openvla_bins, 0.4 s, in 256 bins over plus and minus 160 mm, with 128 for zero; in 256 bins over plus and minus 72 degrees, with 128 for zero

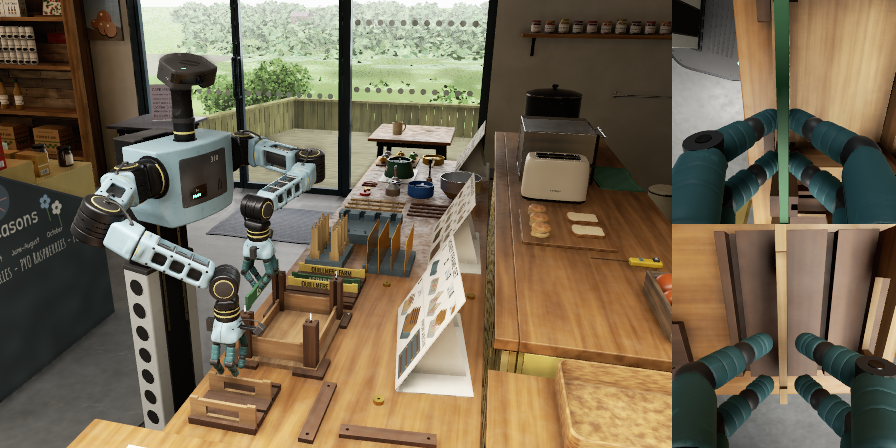R -251 339 1387, 0 94 35, -25 34 -91, 15, tips 19 -16 131, 19 16 131, -19 16 131, -19 -16 131. L -210 160 1617, -1 92 39, 97 11 -24, 1, tips 19 8 131, 19 -9 131, -19 -9 131, -19 9 130. Base. Camera 1676, 0 -94 -35

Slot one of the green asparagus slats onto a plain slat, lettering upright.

128 128 128 128 128 128 35 128 128 128 128 128 128 128 128 128 128 128 128 128 132 129 128 128 128 0 128 128 128 128 128 128 128 128 128 128 128 128 128 128 128
